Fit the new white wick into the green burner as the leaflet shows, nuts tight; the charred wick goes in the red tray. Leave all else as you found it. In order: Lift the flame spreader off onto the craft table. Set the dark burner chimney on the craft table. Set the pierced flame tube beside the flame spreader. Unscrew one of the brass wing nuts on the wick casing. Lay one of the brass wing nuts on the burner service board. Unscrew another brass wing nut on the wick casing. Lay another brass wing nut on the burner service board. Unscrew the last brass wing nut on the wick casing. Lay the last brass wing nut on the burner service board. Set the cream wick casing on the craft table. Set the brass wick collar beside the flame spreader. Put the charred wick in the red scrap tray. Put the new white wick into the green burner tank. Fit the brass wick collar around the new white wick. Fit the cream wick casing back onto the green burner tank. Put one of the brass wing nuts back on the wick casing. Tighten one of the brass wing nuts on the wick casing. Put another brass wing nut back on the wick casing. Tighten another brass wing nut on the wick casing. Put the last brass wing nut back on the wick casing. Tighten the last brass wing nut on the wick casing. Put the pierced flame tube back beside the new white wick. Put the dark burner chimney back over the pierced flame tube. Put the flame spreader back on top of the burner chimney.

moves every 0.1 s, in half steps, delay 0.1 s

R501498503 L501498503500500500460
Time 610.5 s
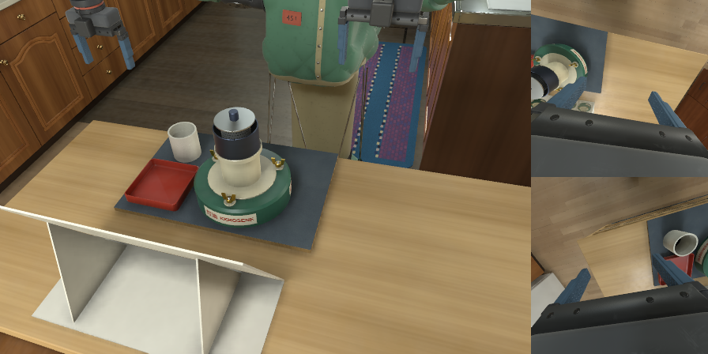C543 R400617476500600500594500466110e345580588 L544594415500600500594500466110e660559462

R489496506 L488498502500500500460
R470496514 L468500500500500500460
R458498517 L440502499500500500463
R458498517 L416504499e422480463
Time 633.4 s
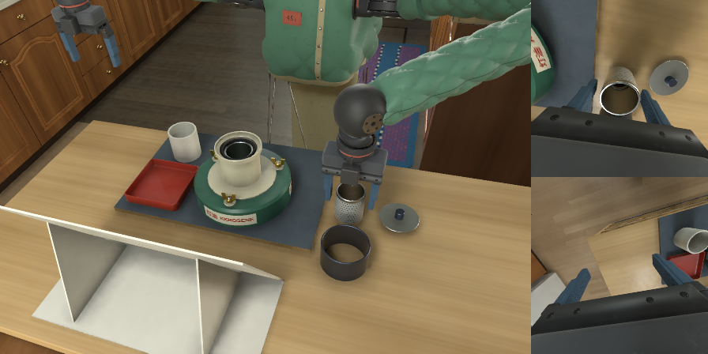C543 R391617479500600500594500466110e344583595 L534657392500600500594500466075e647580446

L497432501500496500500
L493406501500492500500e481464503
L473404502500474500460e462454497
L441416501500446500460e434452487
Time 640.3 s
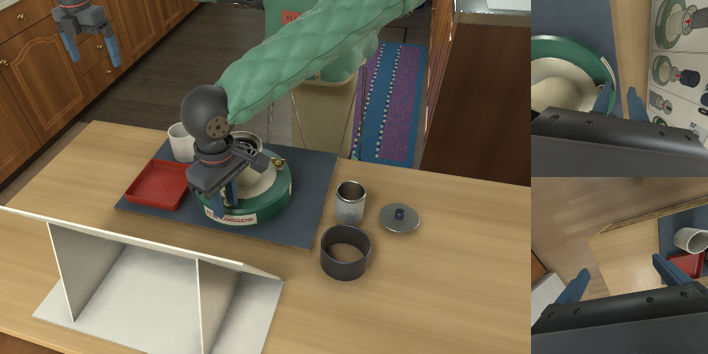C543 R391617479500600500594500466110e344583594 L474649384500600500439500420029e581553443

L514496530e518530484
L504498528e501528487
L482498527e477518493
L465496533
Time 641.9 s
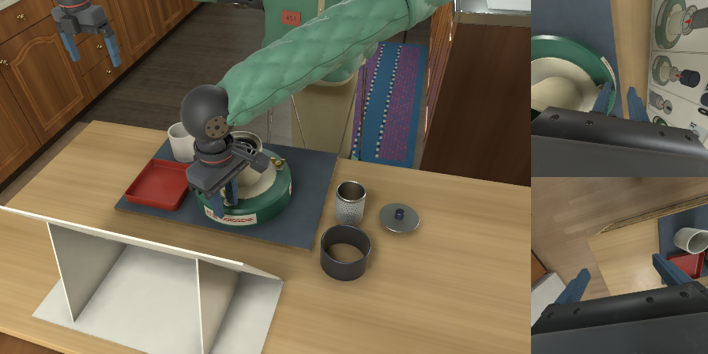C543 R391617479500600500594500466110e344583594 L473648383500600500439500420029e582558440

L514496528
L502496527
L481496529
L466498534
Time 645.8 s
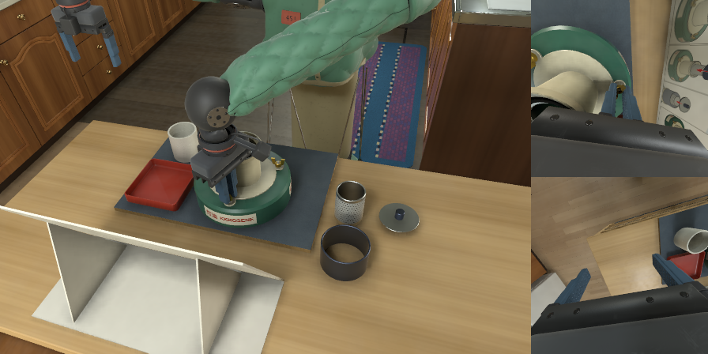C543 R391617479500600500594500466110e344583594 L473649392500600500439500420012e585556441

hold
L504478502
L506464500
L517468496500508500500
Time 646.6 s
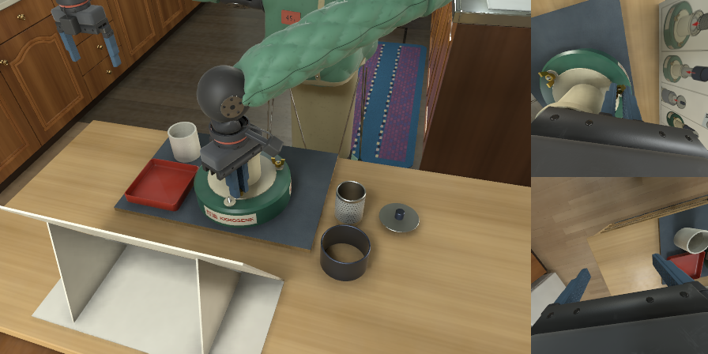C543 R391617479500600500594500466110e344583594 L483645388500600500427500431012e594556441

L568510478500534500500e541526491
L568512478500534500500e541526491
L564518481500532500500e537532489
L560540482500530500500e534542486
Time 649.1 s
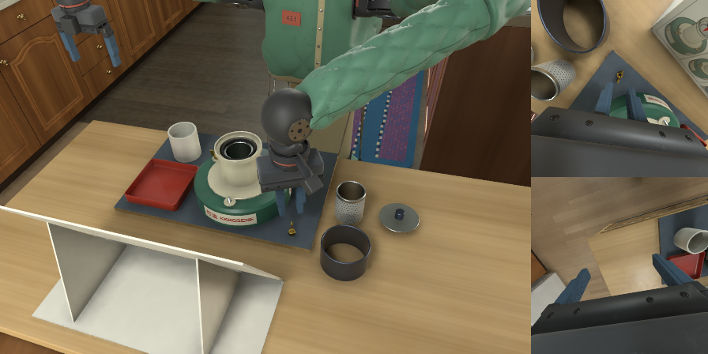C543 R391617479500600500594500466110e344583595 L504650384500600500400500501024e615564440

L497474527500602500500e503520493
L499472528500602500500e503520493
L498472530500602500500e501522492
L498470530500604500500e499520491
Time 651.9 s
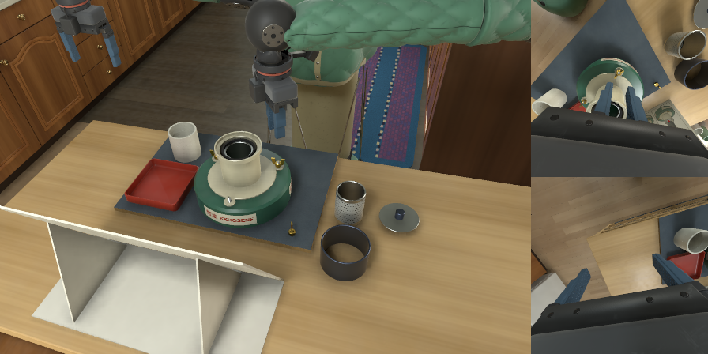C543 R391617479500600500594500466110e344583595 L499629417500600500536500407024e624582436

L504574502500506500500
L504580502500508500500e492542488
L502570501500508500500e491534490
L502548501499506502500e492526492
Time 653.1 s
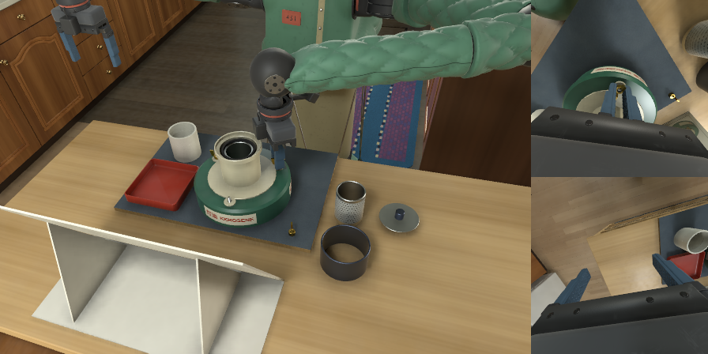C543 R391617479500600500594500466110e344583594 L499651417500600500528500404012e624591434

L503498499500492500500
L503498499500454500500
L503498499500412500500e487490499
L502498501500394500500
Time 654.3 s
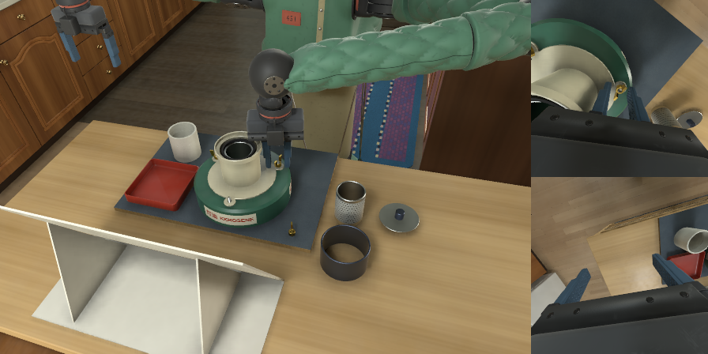C543 R391617479500600500594500466110e344583594 L498651417500600500600500495029e623586435

hold
hold
hold
L506488490
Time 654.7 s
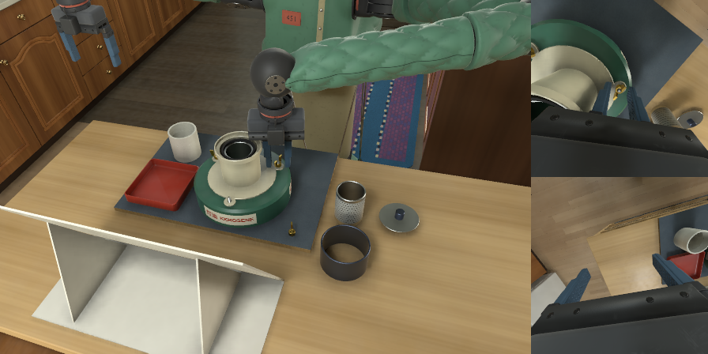C543 R391617479500600500594500466110e344583594 L499651417500600500600500494029e624586435

L511480479
L514486478
L518494482
L526498489
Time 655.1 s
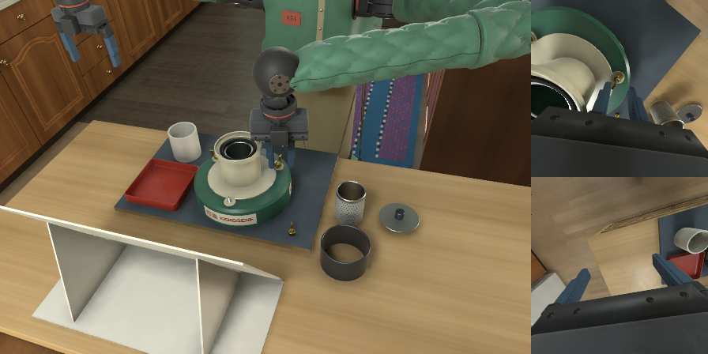C543 R391617479500600500594500466110e344583594 L501649412500600500600500494029e625586435

L533498499e517502505
L532498507
L524496516
L514496534
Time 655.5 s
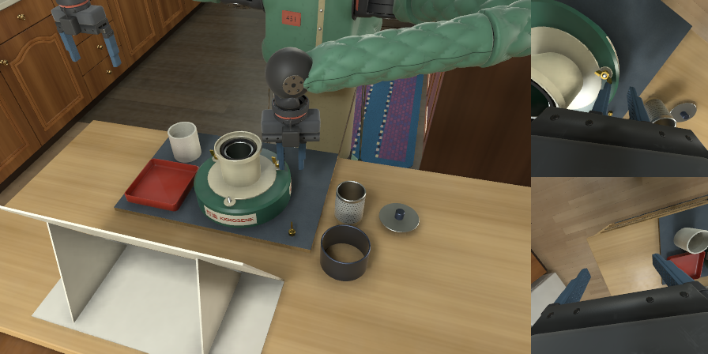C543 R391617479500600500594500466110e344584594 L506649412500600500600500494029e630586437

L506496548
L497496542
L488496528
L477496514
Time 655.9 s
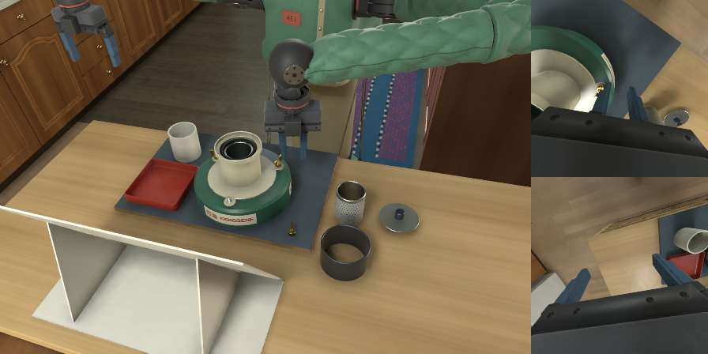C543 R391617479500600500594500466110e344584595 L506649421500600499600500494029e631585438

L470498505
L474498496
L481498488e473500491
L492496468
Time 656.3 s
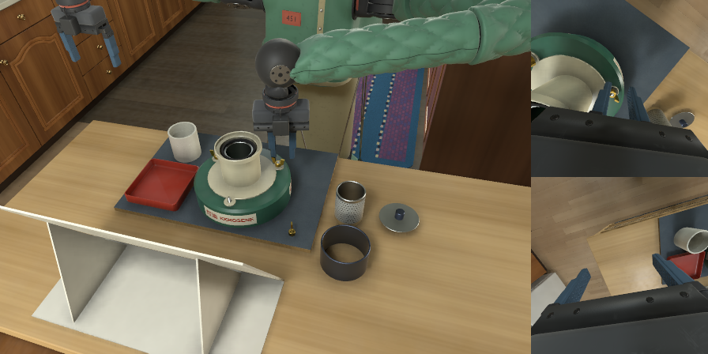C543 R391617479500600500594500466110e344584594 L501649420500600500600500494029e627585436

L500496454
L508498460
L516498476
L526496489
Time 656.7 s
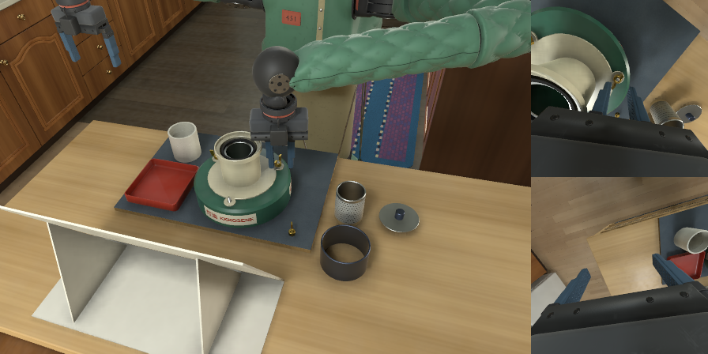C543 R391617479500600500594500466110e344583594 L501649412500600500600500494029e626586436

L533496499
L532496507
L524498516
L514498534e504498502
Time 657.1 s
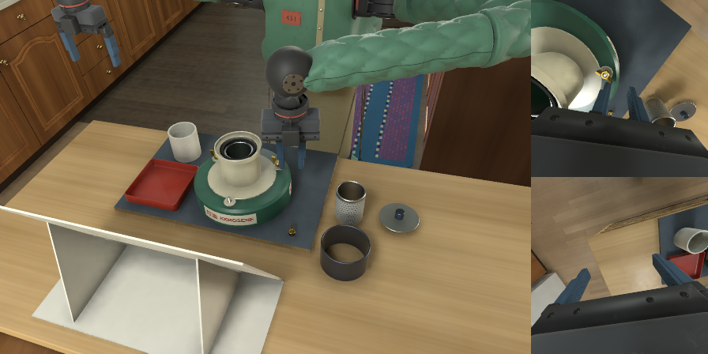C543 R391617479500600500594500466110e344583595 L506648412500600500600500494029e630586437

L506498548e497494501
L497496542
L489496526
L477496514
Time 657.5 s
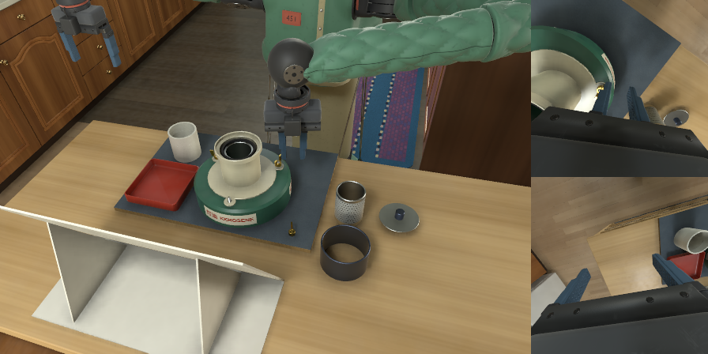C543 R391617479500600500594500466110e344584595 L507648420500600499600500495029e632585438

L470498505
L473498497
L481498488
L492496468
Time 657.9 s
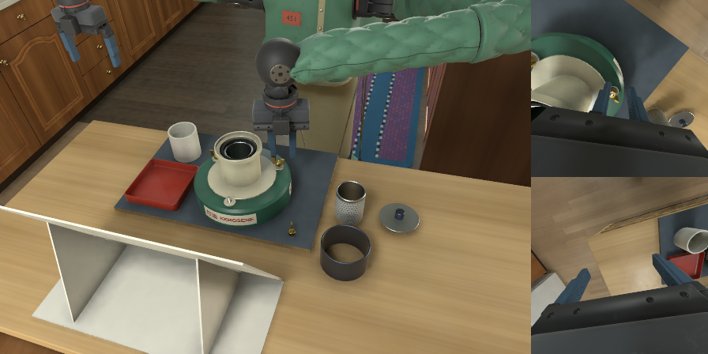C543 R391617479500600500594500466110e344583594 L501649420500600500600500494029e627585436

L500496454
L508498460
L516498476
L526496489
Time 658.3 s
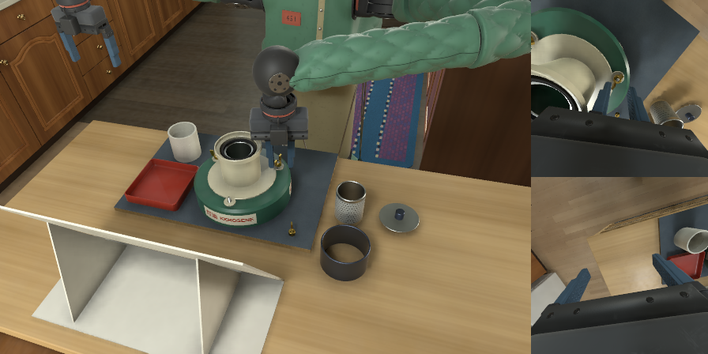C543 R391617479500600500594500466110e344583594 L500648412500600500600500494029e625586435

L534496497e517500505
L532496507
L524496516
L514498534
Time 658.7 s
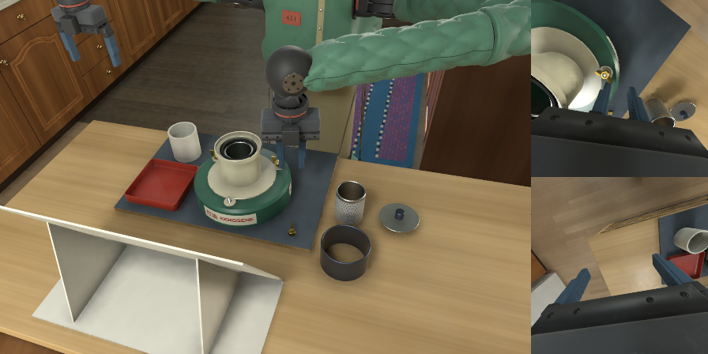C543 R391617479500600500594500466110e344583595 L506648412500600500600500494029e630585437

L506498548
L497498542
L488496528
L477496514
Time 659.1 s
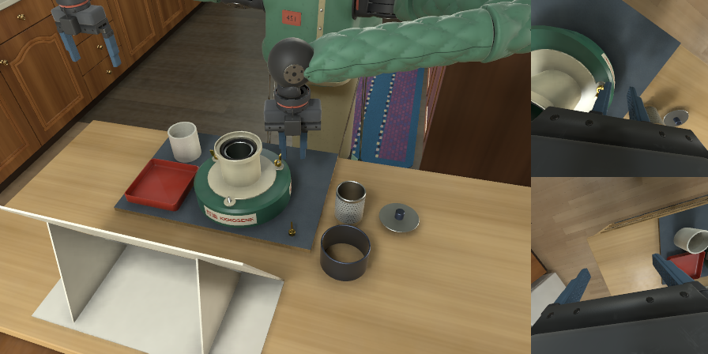C543 R391617479500600500594500466110e344583595 L507648420500600499600500495029e632585438

L470498505
L473498497
L481498488
L492496477e479502493
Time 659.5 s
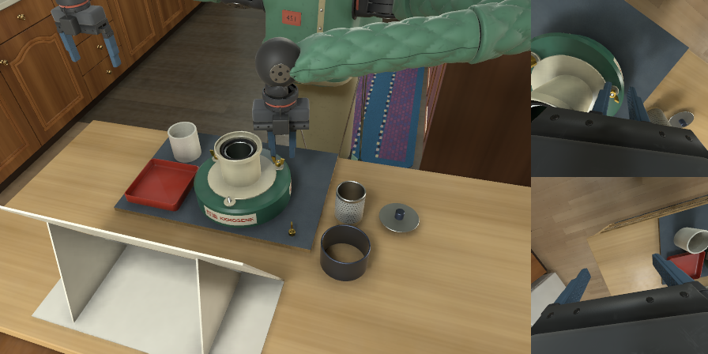C543 R391617479500600500594500466110e344583594 L500648420500600500600500494029e626585436

L499498471
L498506484
L495512502
L495508507
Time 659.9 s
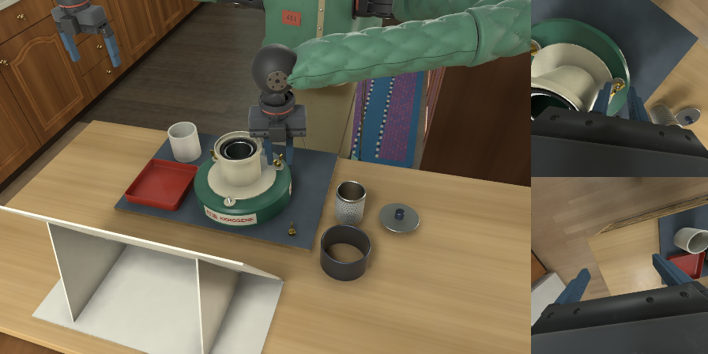C543 R391617479500600500594500466110e344583594 L499649416500600500600500494029e625585436

hold
hold
L504498502
L504498502500500500471
hold
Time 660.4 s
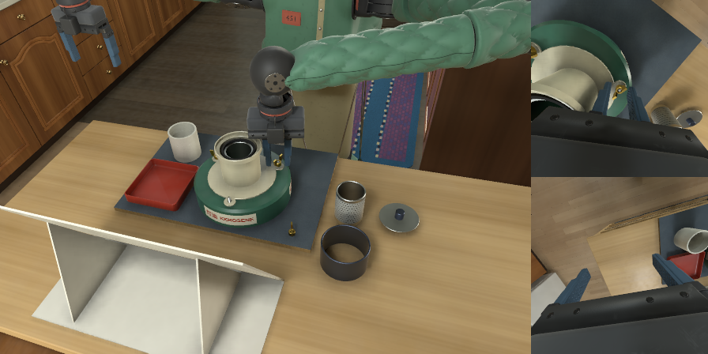C543 R391617479500600500594500466110e344583594 L499650417500600500600500494029e624586435

hold
hold
hold
L502494501
L502490501
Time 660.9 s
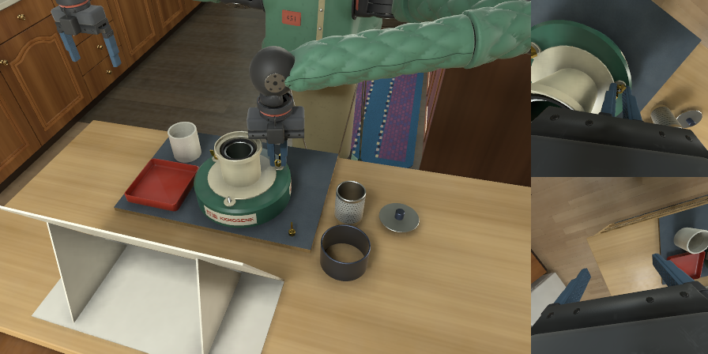C543 R391617479500600500594500466110e344583594 L499650417500600500600500494012e624586435

hold
hold
hold
L504478502
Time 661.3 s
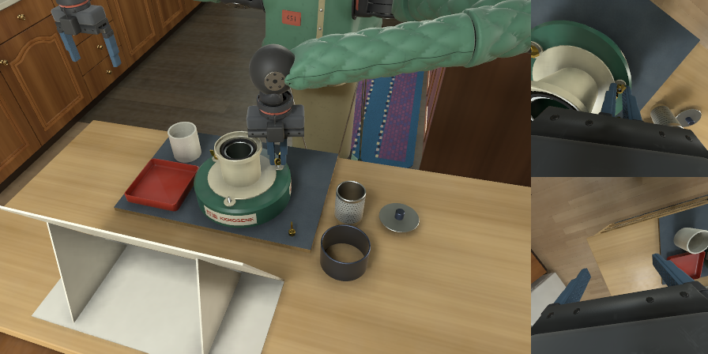C543 R391617479500600500594500466110e344583594 L499649417500600500600500494012e624585435

L504462506500502500500
L510466522500508500500
L517484537500516500500
L524502556500524500500e520504504
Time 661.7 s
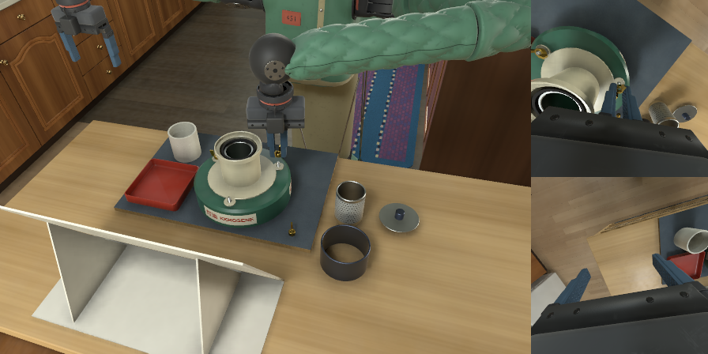C543 R391617479500600500594500466110e344583594 L500644420500600500599500490012e626583436

L530522569502530501500e524514504
L528550564502528501500e518528499
L521574552500522500500
L513576531500514500500
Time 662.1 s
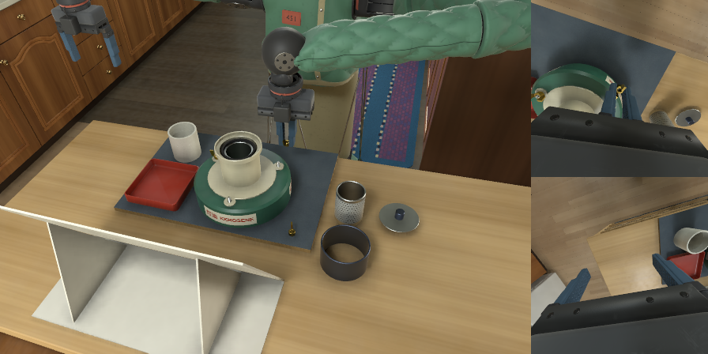C543 R391617479500600500594500466110e344583594 L505652433500600500595500470012e631587437

L506568516
L502546505
L504526502
L504510502
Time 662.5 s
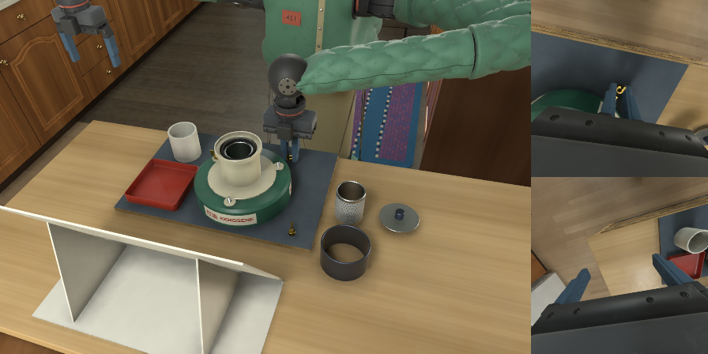C543 R391617479500600500594500466110e344583594 L506665436500600500594500466012e632594436

hold
hold
hold
L502500501500500500518
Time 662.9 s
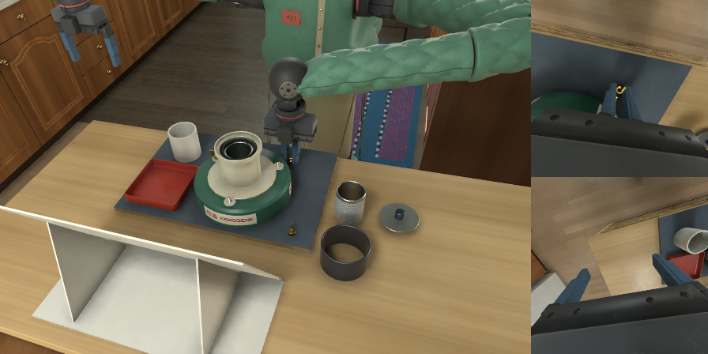C543 R391617479500600500594500466110e344583594 L506666436500600500594500466012e632594436

hold
hold
hold
L502484501
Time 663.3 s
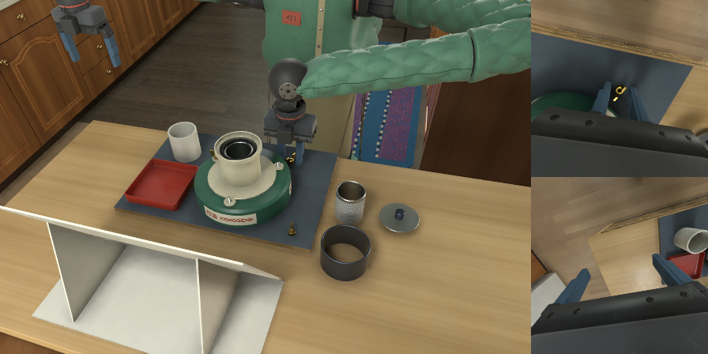C543 R391617479500600500594500466110e344583594 L506666436500600500594500466030e631594436

L504460502e495482502
L501430503500502500500e494468504
L497406501500504500500e491462505
L488392497500510500500e483458504
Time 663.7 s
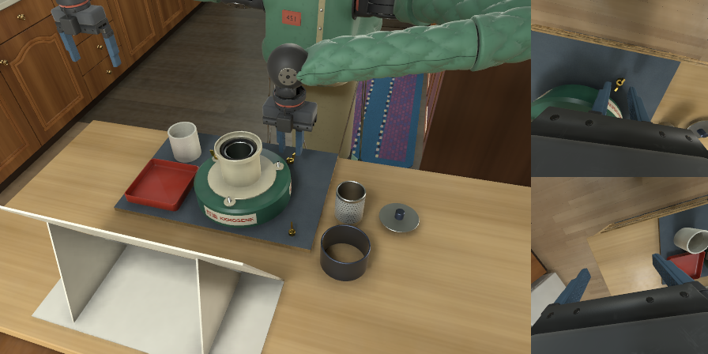C543 R391617479500600500594500466110e344583595 L506656436500600500594500465030e632589437

L476394494500518500500e470460500
L458400491500532500494e448464494
L438412487500546500500e427472487
L421436482500556500500e408486481
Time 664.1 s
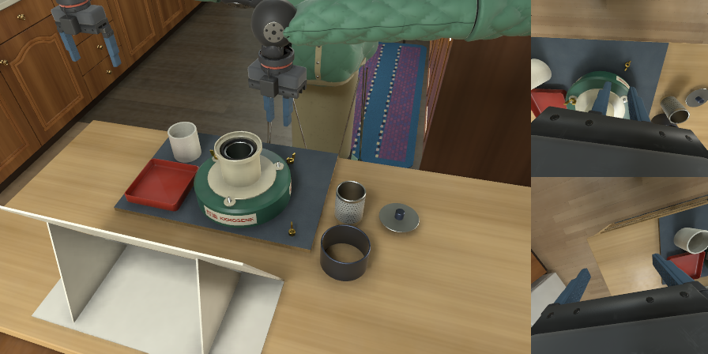C543 R391617479500600500594500466110e344583594 L496631433500600500583500444029e623578437

L407458479500566500500e394500478
L399484477500572500500e388510477
L397502476500574500500
L411510480497566501500
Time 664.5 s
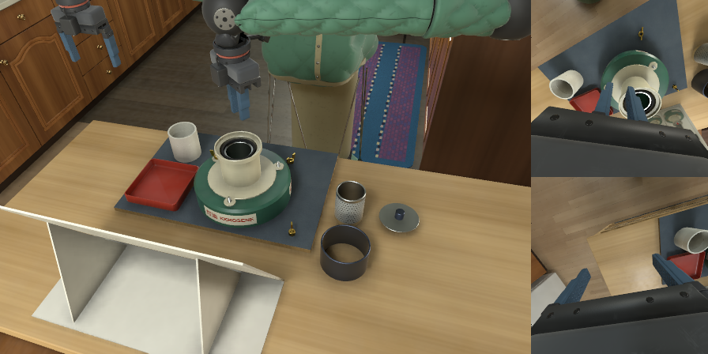C543 R391617479500600500594500466110e344583594 L474627428501600501543501410024e600578433

L438514487497548501500
L464508492499528502500
L488502497499512502500
hold
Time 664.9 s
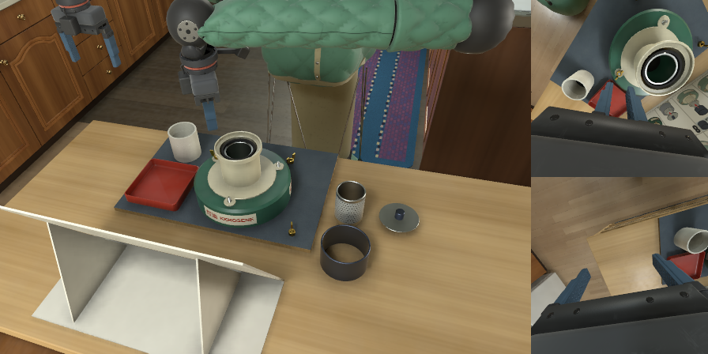C543 R391617479500600500594500466110e344583594 L464629426500600501520500402024e591581432

hold
hold
L502524501
L502550501
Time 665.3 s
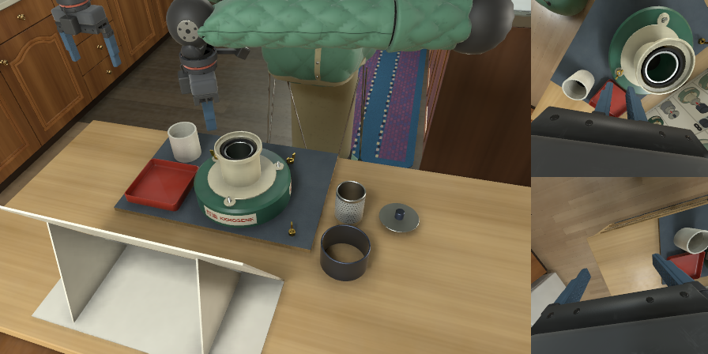C543 R391617479500600500594500466110e344583594 L464631426500600500519500402024e591582431

L502572501e493540491
L504580502500502500500e493542491
L504568502e490540492
L504552502e490532494
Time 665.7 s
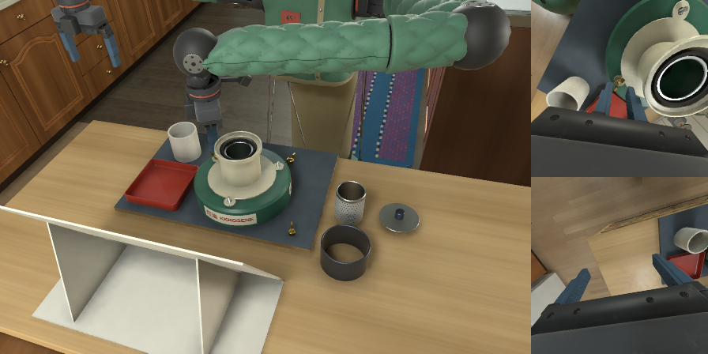C543 R391617479500600500594500466110e344583594 L464648426500600500518500402024e591590430

L501524503e489522495
hold
hold
L504498502
L504498502500500500476
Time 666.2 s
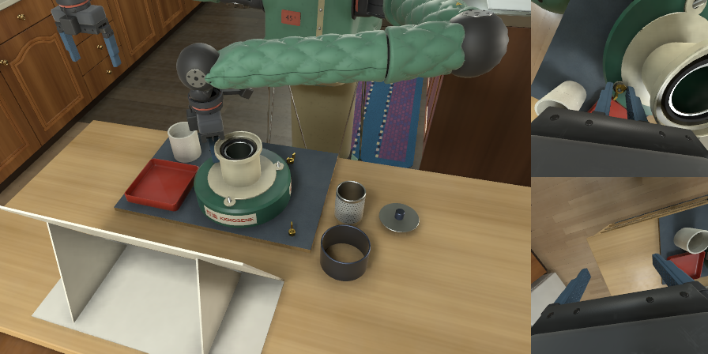C543 R391617479500600500594500466110e344583594 L464651426500600500518500402024e591592429

hold
hold
hold
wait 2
L502496501499492502500
